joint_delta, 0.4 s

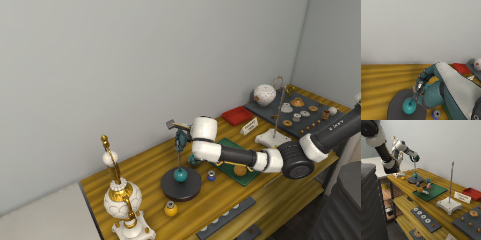R joints 30 9 80 -34 -88 91, 558 -415 233, 36 -10 -93, -5 -100 9, 23, tips 14 27 124, 24 64 125, 6 66 125, -10 43 56, -22 42 51. Torso joints 443. Base. Camera 578 289 855, -4 -82 -58, -99 9 -6

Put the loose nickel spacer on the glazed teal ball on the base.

R468493430488581564485t500507498i499498500m500496499r500500500l501499501 B500500500
